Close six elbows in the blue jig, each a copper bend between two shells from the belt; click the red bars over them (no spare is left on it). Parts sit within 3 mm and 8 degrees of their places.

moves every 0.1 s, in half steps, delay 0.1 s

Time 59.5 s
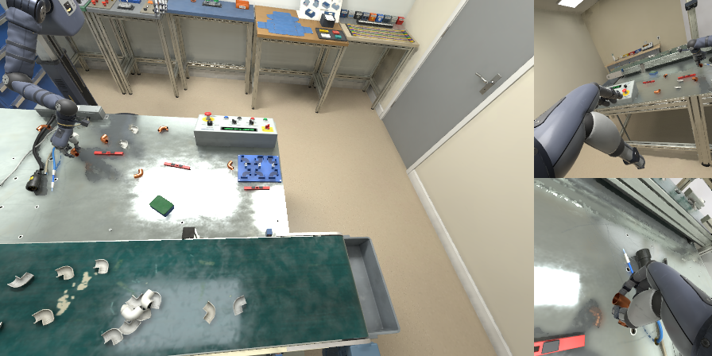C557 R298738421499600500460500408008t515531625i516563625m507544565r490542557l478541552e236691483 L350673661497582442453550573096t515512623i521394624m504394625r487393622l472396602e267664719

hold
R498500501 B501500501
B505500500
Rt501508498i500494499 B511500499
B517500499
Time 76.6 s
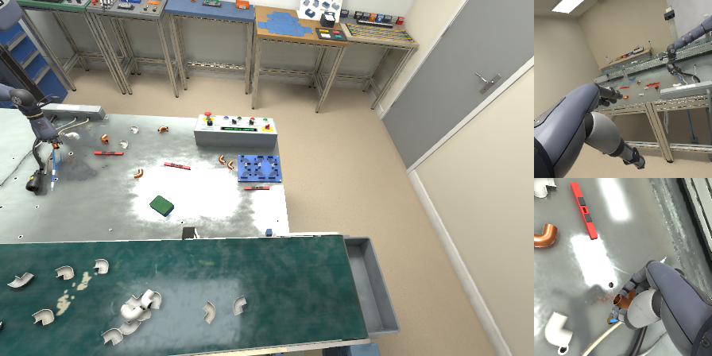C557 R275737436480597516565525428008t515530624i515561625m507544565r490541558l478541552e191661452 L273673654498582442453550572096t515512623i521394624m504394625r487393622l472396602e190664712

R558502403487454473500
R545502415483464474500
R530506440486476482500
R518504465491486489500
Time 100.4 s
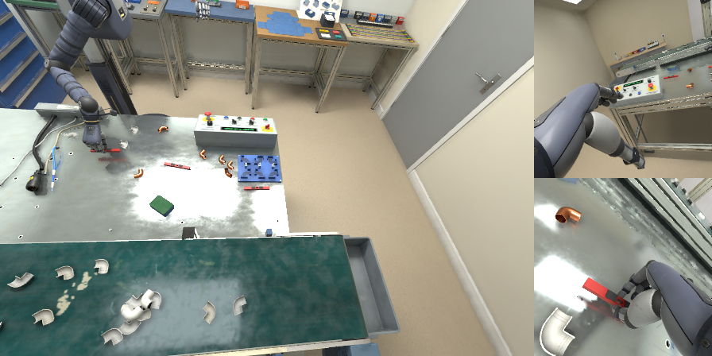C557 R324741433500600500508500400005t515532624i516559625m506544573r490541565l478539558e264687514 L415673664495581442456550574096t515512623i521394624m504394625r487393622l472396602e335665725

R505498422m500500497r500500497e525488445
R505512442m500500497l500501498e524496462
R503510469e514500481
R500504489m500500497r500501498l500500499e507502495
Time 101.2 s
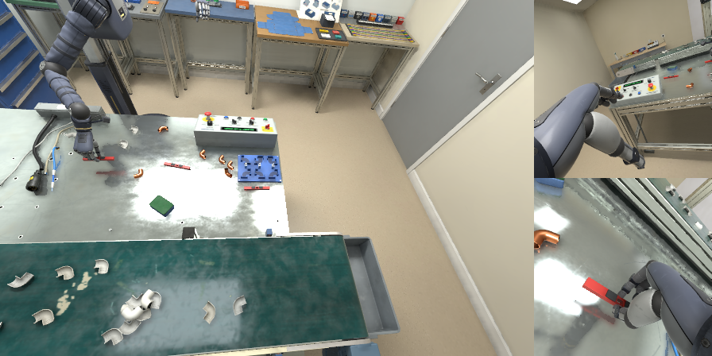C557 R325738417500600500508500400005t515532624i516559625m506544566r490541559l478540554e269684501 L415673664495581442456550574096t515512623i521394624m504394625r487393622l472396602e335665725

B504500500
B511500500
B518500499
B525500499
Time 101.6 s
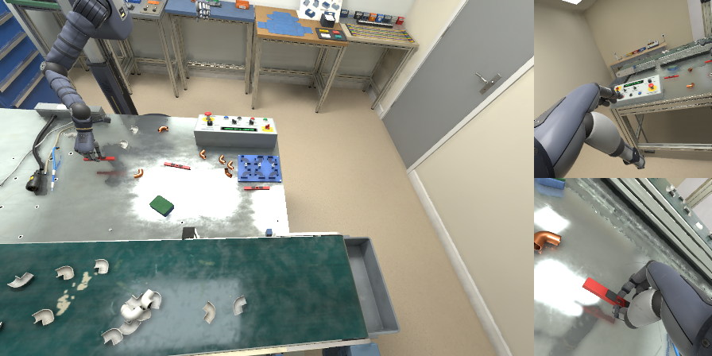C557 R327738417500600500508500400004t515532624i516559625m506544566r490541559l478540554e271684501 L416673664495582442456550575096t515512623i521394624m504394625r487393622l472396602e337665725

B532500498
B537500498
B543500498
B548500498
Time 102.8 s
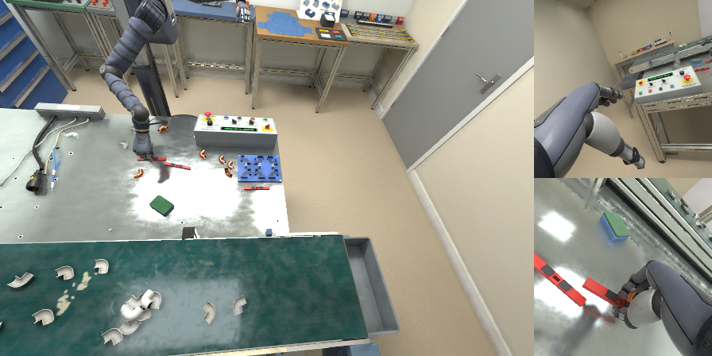C557 R390738422500600500505500400004t515532624i516559625m506544566r490541559l478540554e335684508 L485673667494582442458550575096t515512623i521394624m504394625r487393622l472396602e406665730

B571499496
B570499496
B569500498
B567500499
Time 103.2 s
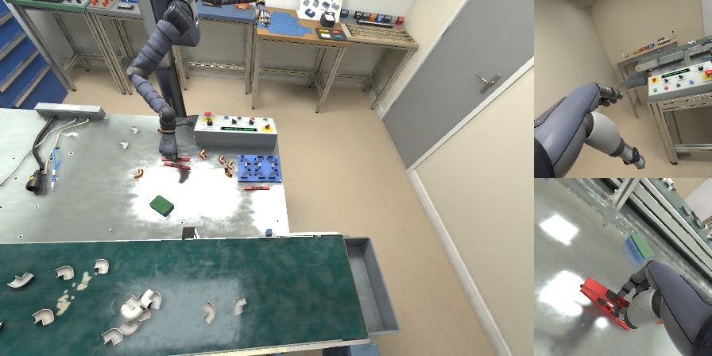C557 R419738424500600500504500400004t515532624i516559625m506544566r490541559l478540554e365684510 L517673667493581442459550576096t515512623i521394624m504394625r487393622l472396602e439665732

B564500497
B560500497
B557500497
B553500497
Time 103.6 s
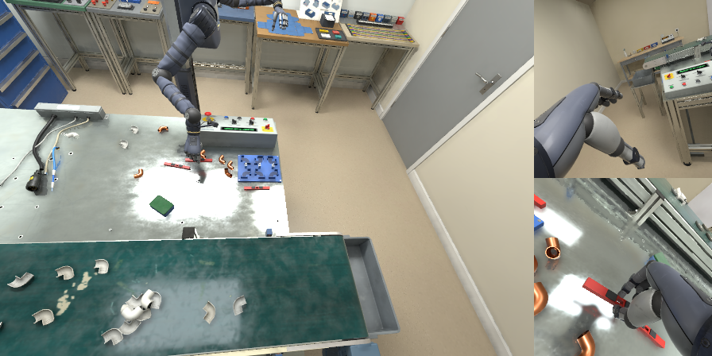C557 R447738425500600500504500400004t515532624i516559625m506544566r490541559l478540554e394684512 L546673668492581443459550576096t515512623i521394624m504394625r487393622l472396602e468665733

B547500497
B542500498
B536500498
B530500498
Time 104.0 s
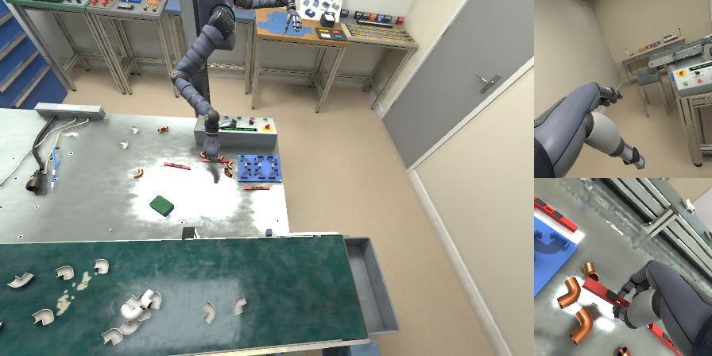C557 R467738426500600500503500400004t515532624i516559625m506544566r490541559l478540554e414684513 L569673669492581443460550577096t515512623i521394624m504394625r487393622l472396602e491665734

B524500499
B517500499
B510500500
hold
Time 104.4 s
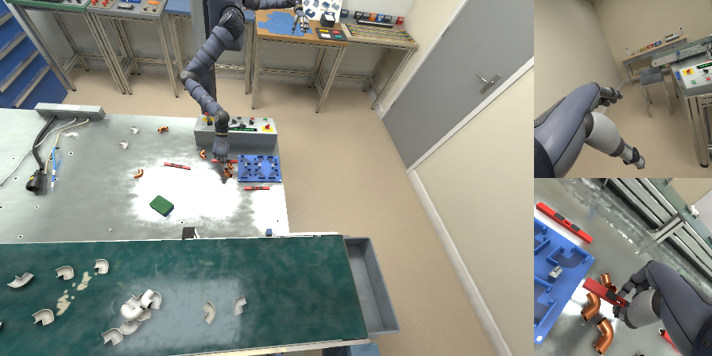C557 R477738427500600500502500400004t515532624i516559625m506544566r490541559l478540554e425684514 L580673668492581443460550577096t515512623i521394624m504394625r487393622l472396602e502665734

hold
hold
hold
hold
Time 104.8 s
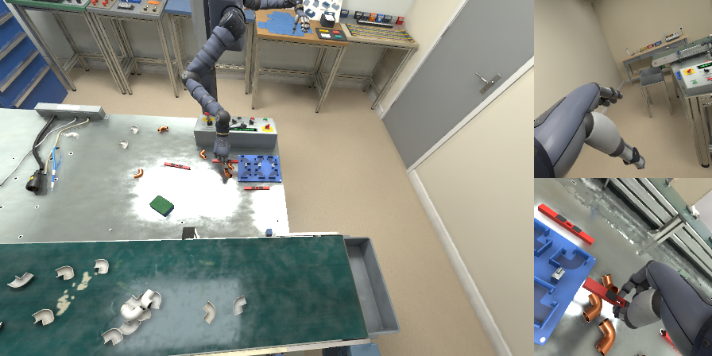C557 R477738427500600500502500400004t515532624i516559625m506544566r490541559l478540554e426684514 L580673668492582443460550577096t515512623i521394624m504394625r487393622l472396602e503665734

R501496491500502500500
R500490478500504500500
R502484458500508500500
R503484438500512500500
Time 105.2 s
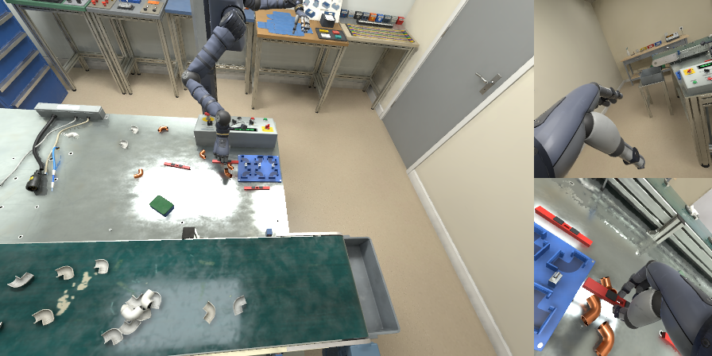C557 R478737424500600500501500400004t515532624i516559625m506544566r490541559l478540554e427683512 L580673669492581443460550577096t515512623i521394624m504394625r487393622l472396602e503665734

R504500425500514500500
R504520419500516500500
R504536429500516500500
R502544447498514501500
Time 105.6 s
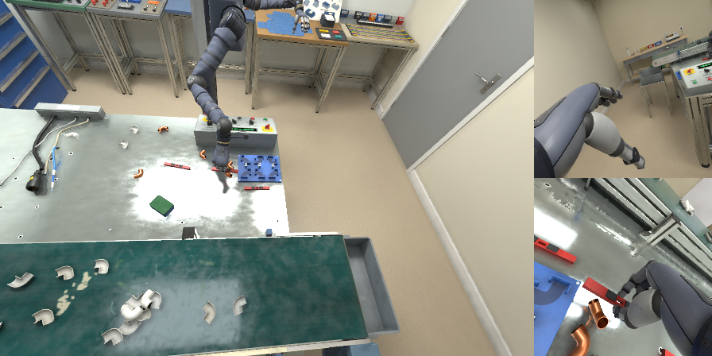C557 R478737409500600500490500400004t515532624i516559625m506544566r490541559l478540554e437683501 L580673669492581443460550577096t515512623i521394624m504394625r487393622l472396602e503665734

R502538467498510501500
R501522482498506501500
R500510494
hold
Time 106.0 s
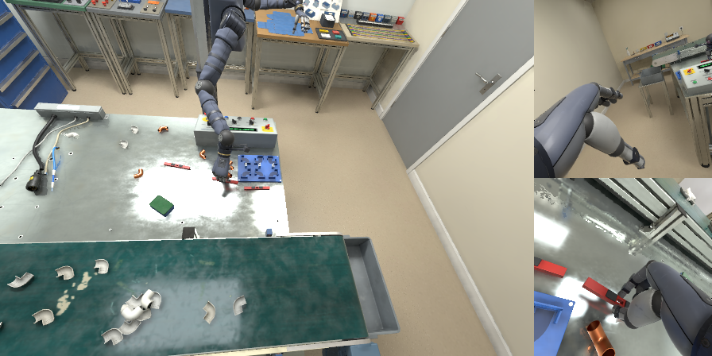C557 R479745400500600500482500402004t515532624i516559625m506544566r490541559l478540554e447683496 L580673668492582443460550577096t515512623i521394624m504394625r487393622l472396602e503665734

hold
R500510500
R500520500
R500522500
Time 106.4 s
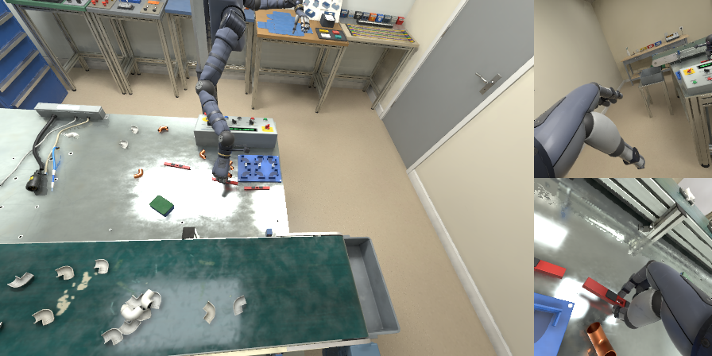C557 R479746400500600500482500402004t515532624i516559625m506544566r490541559l478540554e447684496 L580673669492582443460550577096t515512623i521394624m504394625r487393622l472396602e503665734

R500520500
R500514500
R500508500t501504499i500496499
R498506501t500501500i500499500
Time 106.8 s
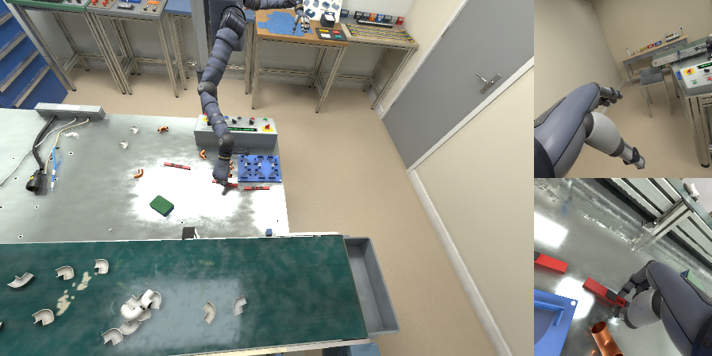C557 R479750400500600500482500402004t515532624i516559625m506544566r490541559l478540554e449685496 L580673669492582443460550577096t515512623i521394624m504394625r487393622l472396602e503665734

R498504501t500499500i500501500
Rt500498500i500502500
R500496500t500497500i500503500
R500480500500498500500t500496500i500504500
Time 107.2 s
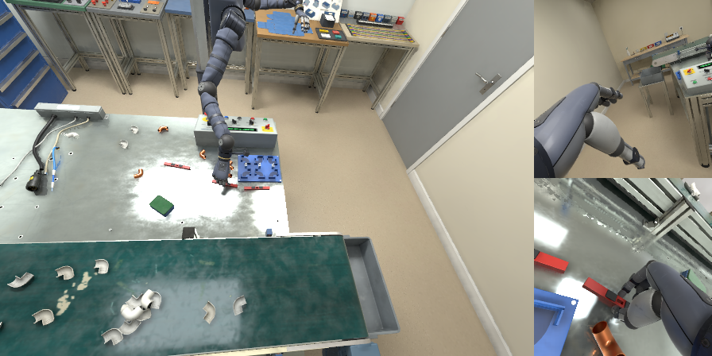C557 R479751400500600500482500402007t515530624i516561625m506544566r490541559l478540554e450685496 L580673669492582443460550577096t515512623i521394624m504394625r487393622l472396602e503665734

R501464502500490500500i500505500m500499503r500500502l500500502
R499456503500468500500t500494500i499508500m500500505r500498503l500500503e456472498
R496456506502446499500m500500505r500498503l500500503
R497456508502436499500m500500504r500499503
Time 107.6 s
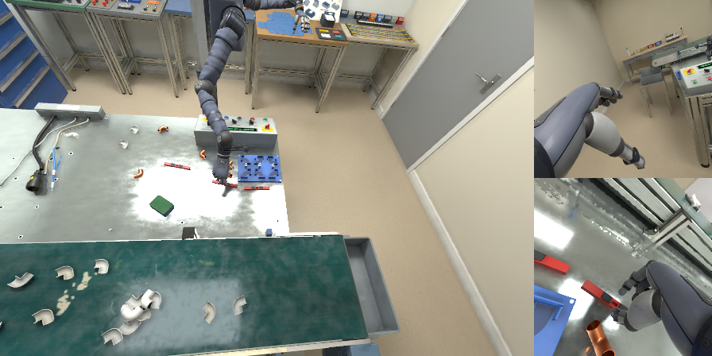C557 R479745400500600500494500400014t515526624i516567625m506543569r490541561l478540556e444682496 L580673669492581443460550577096t515512623i521394624m504394625r487393622l472396602e503665734

R497456510500432500500m500500502l500500502
R498456512499432498500m500500502r500500502
R497460514501434497500e486486502
R494470522501434497500r500501502l501499501e498502505
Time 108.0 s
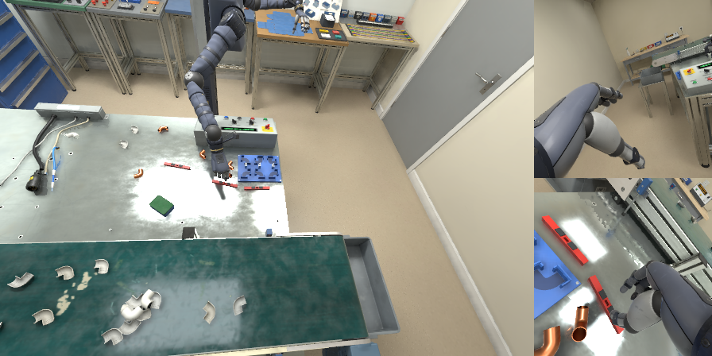C557 R478735403499600500543500410020t515523624i515571625m506543573r490540564l478540558e434672495 L580673669492581443460550577096t515512623i521394624m504394625r487393622l472396602e503665734

R490486530499434498500l501499501e499502503
R490502528500440500500
R493514525500448500500
R496514517500464500500
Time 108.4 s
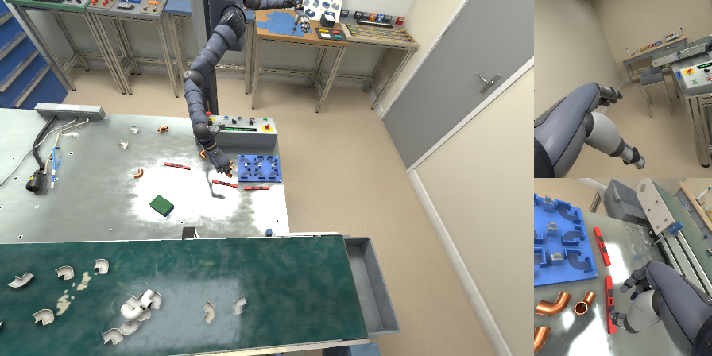C557 R476732408500600500580500440020t515522624i515571625m506543574r490540566l479539559e434673495 L580673669492581443460550577096t515512623i521394624m504394625r487393622l472396602e503664734

R497510510500478500500
hold
hold
hold
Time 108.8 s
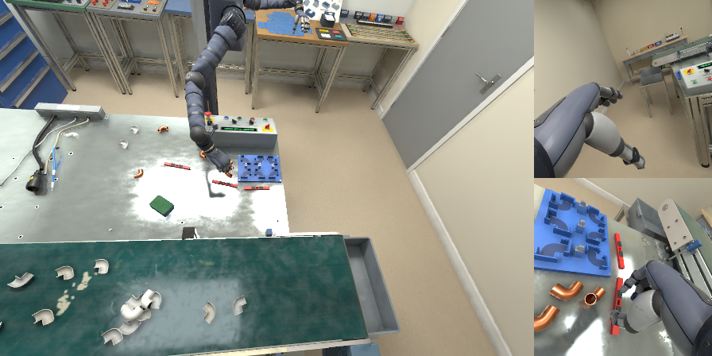C557 R476734411500600500590500456020t515522624i515571625m506543574r490540566l479539559e436673494 L580673669492582443460550577096t515512623i521394624m504394625r487393622l472396602e503664734

hold
hold
B496500500
R501500502 B488500501
B479500502
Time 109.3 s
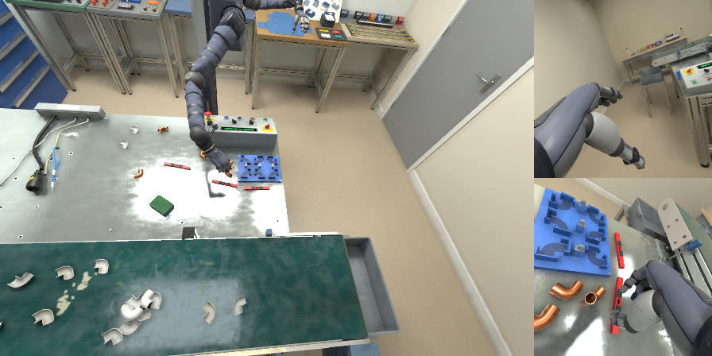C557 R475734411500600500590500456020t515522624i515571625m506543574r490540566l479539559e436673494 L580674669492581443460550577096t515512623i521394624m504394625r487393622l472396602e503664734

B471500503
B463500504
B456500505
B450500506
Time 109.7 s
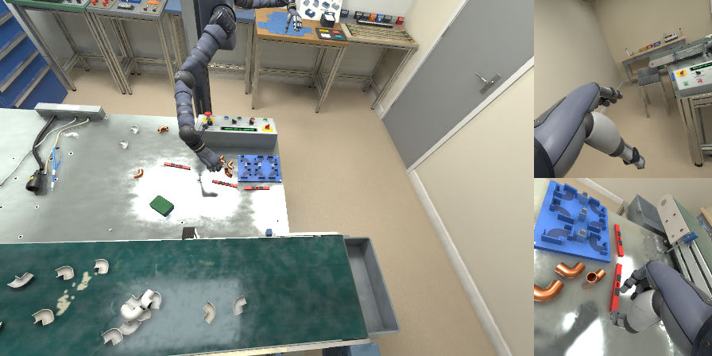C557 R462734410500600500590500457020t515522624i515571625m506543574r490540566l479539559e424673494 L565673669492581443459550576096t515512623i521394624m504394625r487393622l472396602e489664734

B444500506
B439499507
B436499507
B433500506
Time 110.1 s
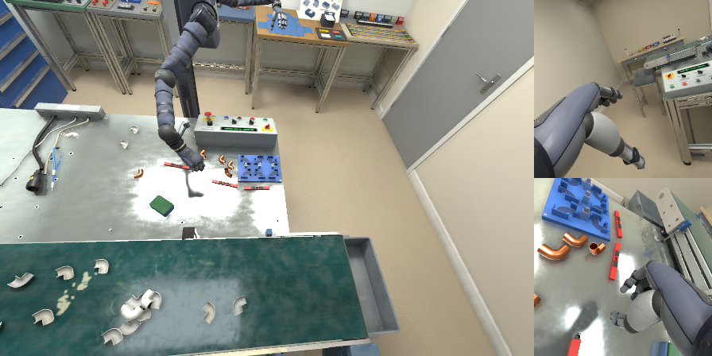C557 R441734409500600500591500459020t515522624i515571625m506543574r490540566l479539559e402673492 L537673670494581442458550575096t515512623i521394624m504394625r487393622l472396602e463664733

B432500505
B432499507
R500500500500498500500 B432499508
B434500506
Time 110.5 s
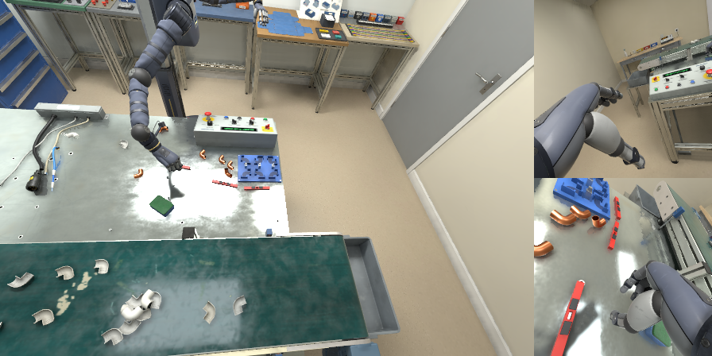C557 R415734407500600500592500461020t515522624i515571625m506543574r490540566l479539559e374673489 L506673670495582442456550575096t515512623i521394624m504394625r487393622l472396602e430664732

B437500505
B441500506
B446500506
B452500505
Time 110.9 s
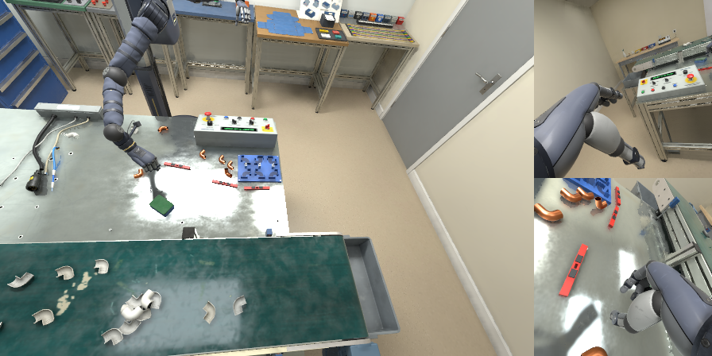C557 R390734405500600500593500463020t515522624i515571625m506543574r490540566l479539559e348673486 L477673669496582442455550574096t515512623i521394624m504394625r487393622l472396602e400664730

B458500505
B465500504
B474500503
B482500502
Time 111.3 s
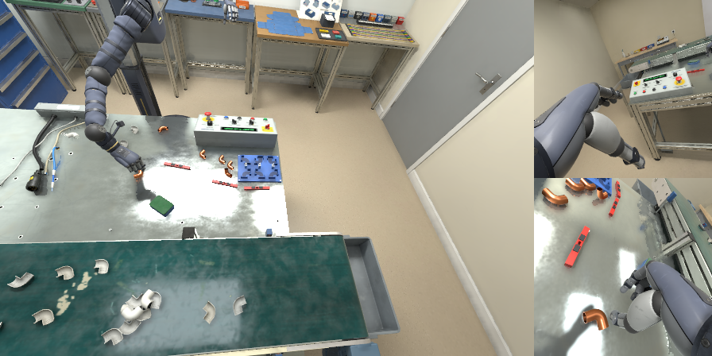C557 R375734403500600500593500464020t515522624i515571625m506543574r490540566l479539559e331673483 L459673668497582442454550573096t515512623i521394624m504394625r487393622l472396602e379664728

B491500501
hold
hold
hold
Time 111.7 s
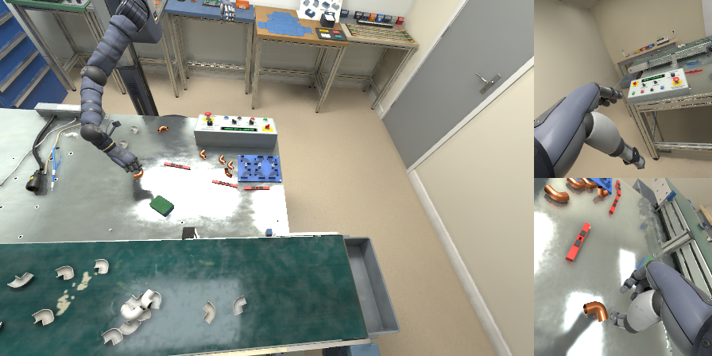C557 R373734403500600500594500465020t515522624i515571625m506543574r490540566l479539559e327673483 L455673669497582442454550573096t515512623i521394624m504394625r487393622l472396602e373664728

hold
hold
R496512510500502500500
R492524518500504500500
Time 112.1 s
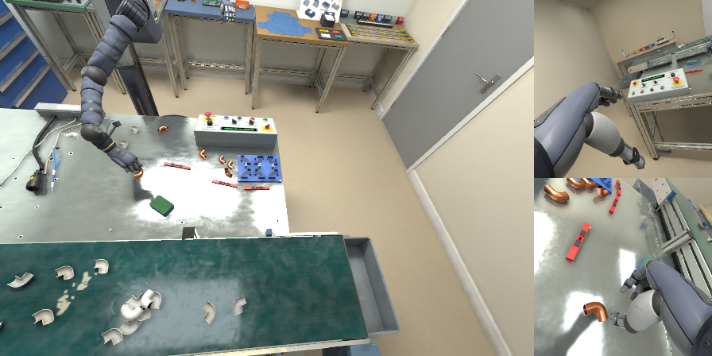C557 R373734403500600500593500464020t515522624i515571625m506543574r490540566l479539559e327673483 L456673668497582442454550573096t515512623i521394624m504394625r487393622l472396602e374664728

R493536516502504499500
R498546505
R500550500
R502546499
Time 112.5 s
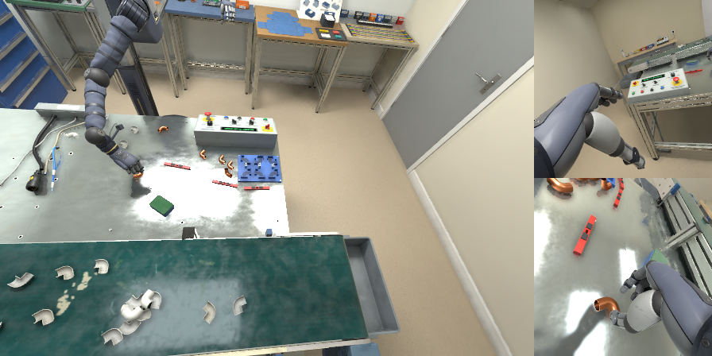C557 R372743406500600501593500462020t515522624i515571625m506543574r490540566l479539559e327677485 L456673669497581442454550573096t515512623i521394624m504394625r487393622l472396602e374664728

R500536500
R500522500
R500512500
R500508500t500503500i500495500
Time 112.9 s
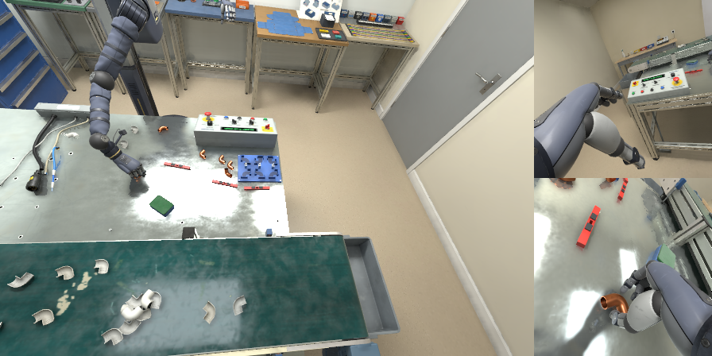C557 R372750406500600501593500462020t515522624i515571625m506543574r490540566l479539559e331680485 L456673668497582442454550573096t515512623i521394624m504394625r487393622l472396602e374664728

R500506500t500511500i501489500
R500504500t500504500i500495499r500500499
Ri500497500r499500500
Rt500502499i500496499
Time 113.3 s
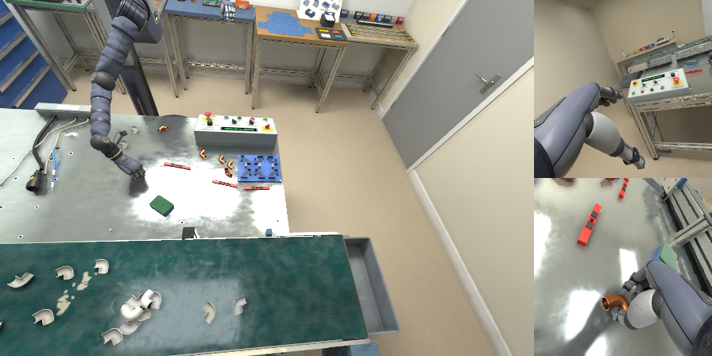C557 R372751406500600501593500462011t515528624i515564625m506543574r490540566l479539559e332680485 L456673668497582442454550573096t515512623i521394624m504394625r487393622l472396602e374664728

Rt501505499i501493499m500500497r500500498l500500498
Rr501500497
Rm500500497l501500497
R500496500t500506499m500500497r500500497
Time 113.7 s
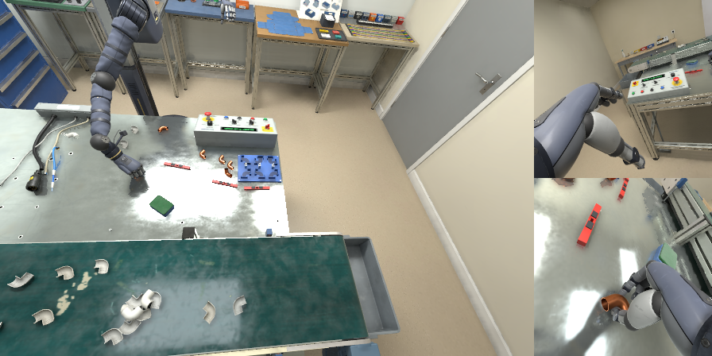C557 R372751406500600501593500462010t515528624i516562625m506543571r490540564l479539558e332680485 L456673668497582442454550573096t515512623i521394624m504394625r487393622l472396602e374664728

R504476500504502500500t500505499i500496499m500500497r500500497l500500498
R518454501513506506500i500497499l500501498
R557452507533516513500r500501499
R597464515552528522500
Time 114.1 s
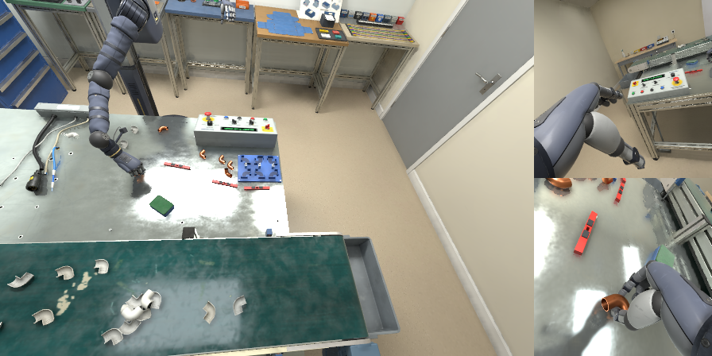C557 R375745407497600509591506459010t515528624i515562625m507543568r491540561l479540555e331678484 L456673668497581442454550573096t515512623i521394624m504394625r487393622l472396602e374664728

R621478518553536530500t501504499
R624490519542540535500
R607494519527538534500
R592494519513536532500i500495499
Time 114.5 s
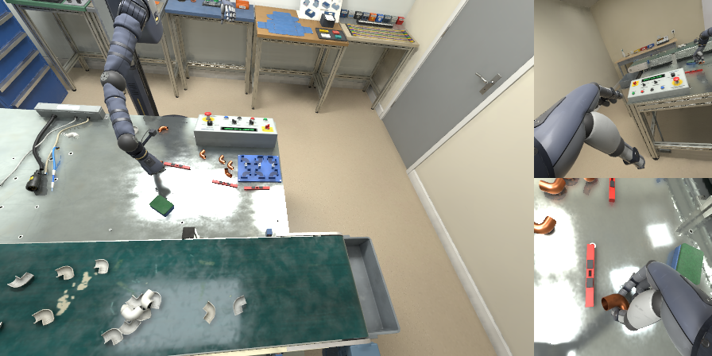C557 R400741412483588545572542445010t515528624i515563625m507543568r491541561l479540555e353669471 L456673668497582442454550573096t515512623i521394624m504394625r487393622l472396602e374664728

R585496519505534528500t500505499i501495499r499501499
R590498520496538527500t500506499i501494499m500501499
R594500520488542529500l500500499
R600500524480544525500m500500499r500500499
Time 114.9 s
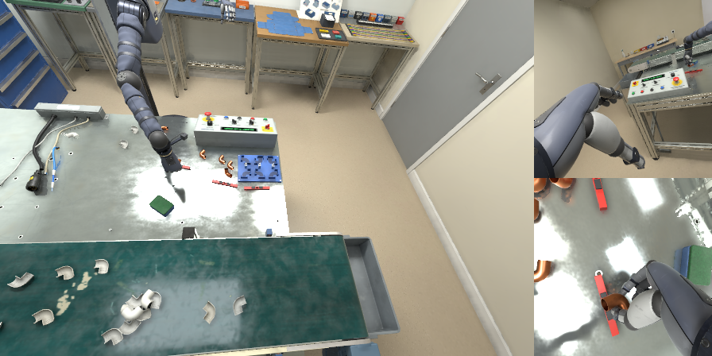C557 R420740417478583552542556429009t515529624i516562626m507544567r490542560l479540554e371666470 L456673668497582442454550573096t515512623i521394624m504394625r487393622l472396602e374664728

R606500526469550519500
R608502532458554513500 L499500503
R604506534449554503500
R597510532447550496500
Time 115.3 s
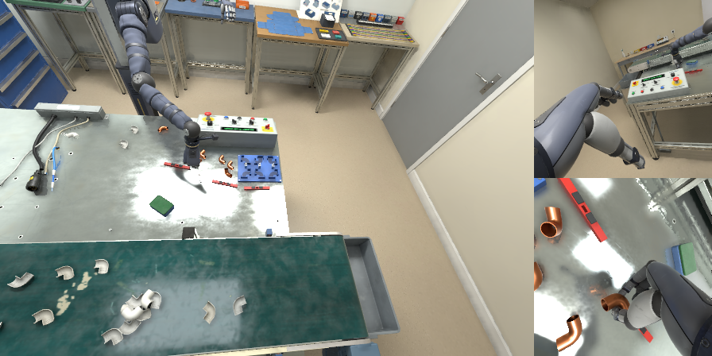C557 R443741423484592536504537407009t515529624i516562626m507544567r490541559l478540554e384669474 L456673669497582442454550573096t515512623i521394624m504394625r487393622l472396602e374664728

R580516528451544490500
R565516521458536487500
R542512513472524490500
R523508508483512494500t500504499i500496499
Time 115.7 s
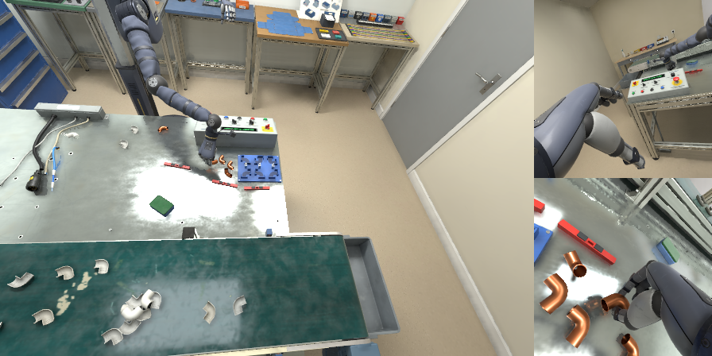C557 R461744427498600505476505403009t515529624i516562626m507544567r490541559l478540554e395676482 L456673669497582442454550573096t515512623i521394624m504394625r487393622l472396602e374664728

R507504501492506497500
Rm500500501r500500501l500500501 L499500498
hold
hold
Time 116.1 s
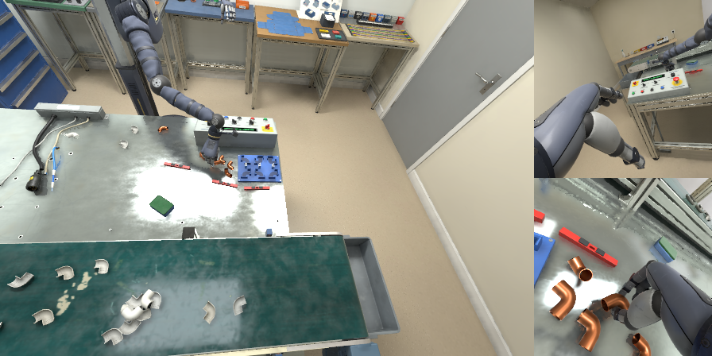C557 R462745427500600500472500404009t515529624i515562626m507544567r490541560l478540554e398677485 L456673668497582442454550573096t515512623i521394624m504394625r487393622l472396602e374664728

R493508505
R489518509
R491522506
R496520501
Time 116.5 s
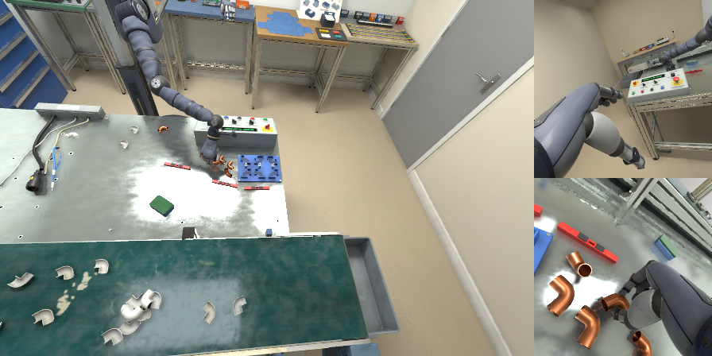C557 R461747428500600500472500404009t515529624i515562626m507544568r490541560l478540554e396678485 L456673668497581442454550573096t515512623i521394624m504394625r487393622l472396602e374665727

R500514500
R501510502t500503499i500497499
R501506502t500501500i500499500
Rt500499500i500501500
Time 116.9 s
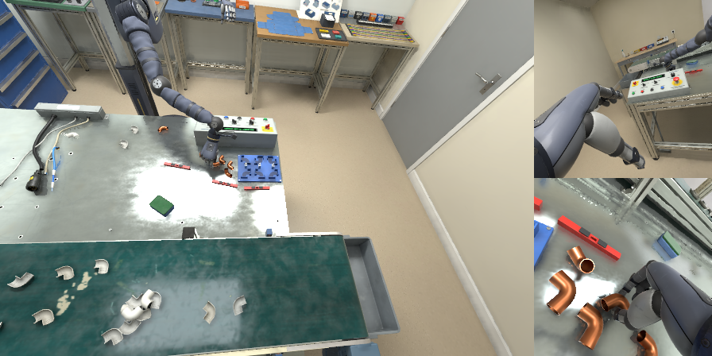C557 R461751429500600500472500404010t515529624i515562626m507544568r490541560l478540554e397679486 L456673668497582442454550573096t515512623i521394624m504394625r487393622l472396602e374665727

R499500498t500498500i500502500
R499496498t500497500i500503500
R500474500t500496500i499504500e487488484
R498444501t500497500i499505500m500500502r500500502l500500502
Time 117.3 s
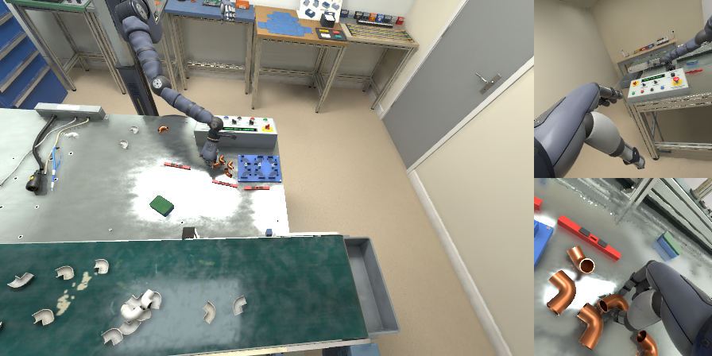C557 R461750428500600500472500404014t515526624i515565626m507544568r490541560l478540554e397679486 L456673668497582442454550573096t515512623i521394624m504394625r487393622l472396602e374665727

R491414499500498500500t500499500i500504500r500498503l501498503
R481394497503496501500t500499500i500503500m500501503r500498503 L498498501
R457406494505492502500m500500502r500499503l501499502
R435428494508488503500m499500502l500500502
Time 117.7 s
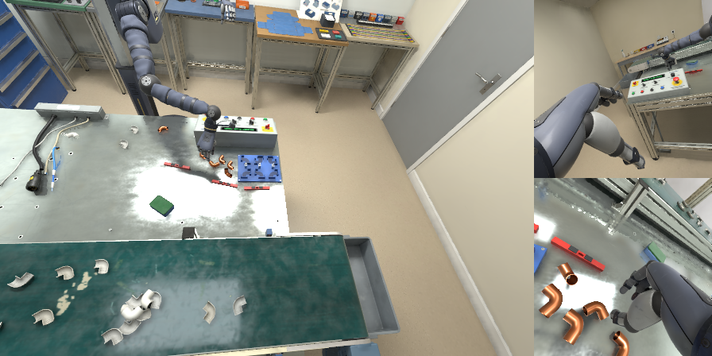C557 R458730428500600501474501403019t515524624i515570626m507544570r490539563l479539557e389673478 L456673669497581442454550573096t515512623i521394624m504394625r487393622l472396602e374665727

R425450500509484505500m499500502e412464462
R423470507508484503500m500500502r500501501e411502488
R418486511508488503500m500500502e411532508
R403494517508488503500e403534515
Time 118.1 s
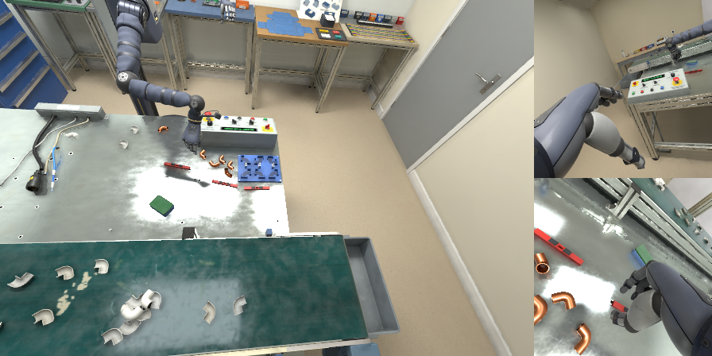C557 R441721429497600506485505401019t515523624i515571626m506544573r490540565l478539559e370667470 L456673668497581442454550573096t515512623i521394624m504394625r487393622l472396602e374664727

R387498524506488504500m500500501 L500500500
R379500536506488504500
R381500552505490502500
R390500570503494503500
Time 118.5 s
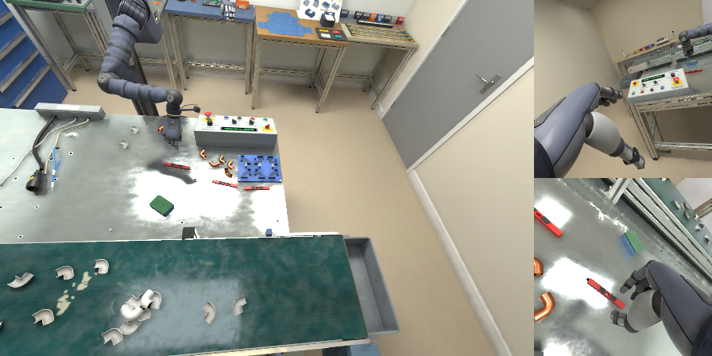C557 R417720436495599510494509401019t515523624i515571626m506544574r490540566l478539559e346674475 L456673668497581442454550573096t515512623i521394624m504394625r487393622l472396602e374665728

R403502585501498502500
R414502597498502501500
R424502606496506500500
R435504612495510498500
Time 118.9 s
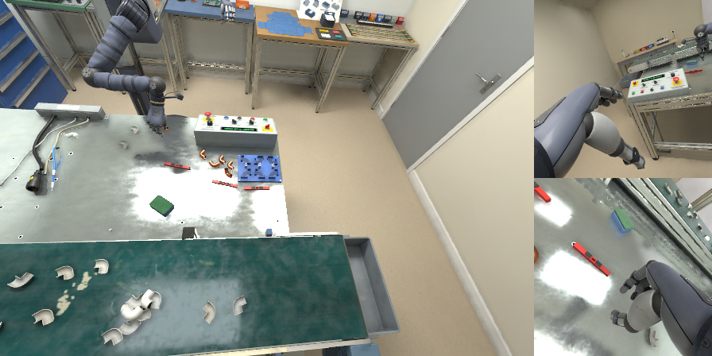C557 R396720455494600508494508400019t515523624i515571626m506544574r490540566l478539559e323678489 L456673668497581442454550573096t515512623i521394624m504394625r487393622l472396602e374665727

R444508618494512496500e440510571
R457522619494518502500e467518558
R468544614494524513500e508540540
R482566589495520509500e508536536
